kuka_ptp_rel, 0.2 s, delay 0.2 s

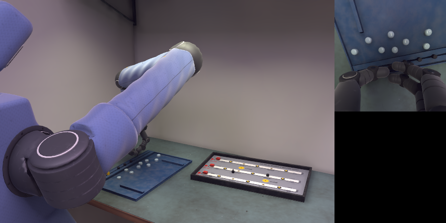R joints 109 7 -114 83 -72 21 8, 833 82 45, 0 -1 -100, -92 39 0, 1, tips 0 -14 158, 15 13 161, -15 6 158. Torso joints 540. Base. Camera -411 -719 635, 86 44 -26, 44 -90 -3

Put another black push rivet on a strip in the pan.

PTP_REL {A1 0.91, A2 3.23, A3 -0.99, A4 0.85, A5 -0.12, A6 0.25, A7 -1.76}
GRIP(0.0)
SET_torso({t1 -1.1})
